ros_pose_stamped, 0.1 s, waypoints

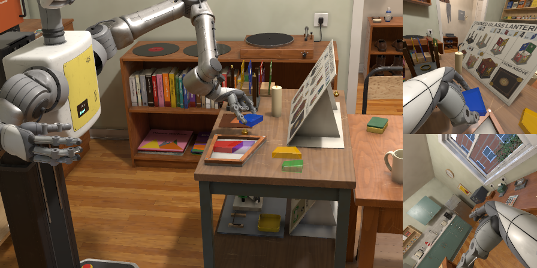R 297 -466 344, 83 55 -10, 55 -83 -3, 104, tips 9 -10 133, 25 112 135, 7 113 135, -11 113 131. L 602 274 79, 59 -25 -77, -36 -93 2, 35, tips 13 -17 134, 16 -87 135, 7 -49 68, -11 -46 60. Base. Camera 820 -1454 827, -20 88 -42, 98 20 -5
right_pose: {position: {x: 0.2966, y: -0.4660, z: 0.3436}, orientation: {x: -0.714, y: -0.204, z: -0.639, w: 0.202}}
right_gripper: {position: 0.1037}
right_thumb: {thumb_x: 0.0088, thumb_y: -0.0100, thumb_z: 0.1331}
right_index: {index_x: 0.0249, index_y: 0.1122, index_z: 0.1349}
right_middle: {middle_x: 0.0065, middle_y: 0.1127, middle_z: 0.1353}
right_ring: {ring_x: -0.0114, ring_y: 0.1131, ring_z: 0.1314}
left_pose: {position: {x: 0.6025, y: 0.2743, z: 0.0791}, orientation: {x: 0.924, y: -0.171, z: 0.333, w: 0.073}}
left_gripper: {position: 0.0350}
left_thumb: {thumb_x: 0.0131, thumb_y: -0.0169, thumb_z: 0.1339}
left_index: {index_x: 0.0158, index_y: -0.0873, index_z: 0.1354}
left_middle: {middle_x: 0.0070, middle_y: -0.0489, middle_z: 0.0676}
left_ring: {ring_x: -0.0107, ring_y: -0.0464, ring_z: 0.0603}
base: {forward: 0.0000, left: 0.0000, turn_left: 0.000}

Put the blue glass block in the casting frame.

right_pose: {position: {x: 0.2964, y: -0.4659, z: 0.3436}, orientation: {x: -0.713, y: -0.205, z: -0.639, w: 0.201}}
left_pose: {position: {x: 0.5832, y: 0.2581, z: 0.0807}, orientation: {x: 0.897, y: -0.281, z: 0.321, w: 0.112}}
left_gripper: {position: 0.0194}
left_thumb: {thumb_x: 0.0151, thumb_y: -0.0495, thumb_z: 0.1259}
left_index: {index_x: 0.0198, index_y: -0.0543, index_z: 0.1274}
left_middle: {middle_x: 0.0070, middle_y: -0.0476, middle_z: 0.0687}
left_ring: {ring_x: -0.0107, ring_y: -0.0447, ring_z: 0.0619}
base: {forward: 0.0001, left: -0.0006, turn_left: 0.000}
